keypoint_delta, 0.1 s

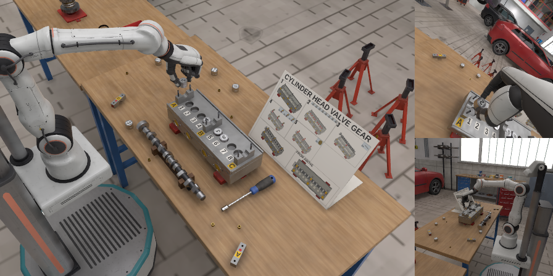R -92 962 1116, 0 100 1, 81 0 59, 14, tips 22 41 176, 22 89 178, 10 63 92, -14 60 81, -31 59 74. Base. Camera 1178, 0 76 65, 100 0 0

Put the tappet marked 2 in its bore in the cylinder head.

R524531473512500506490500490t501511498i502489497m500501499r499501498l500500500
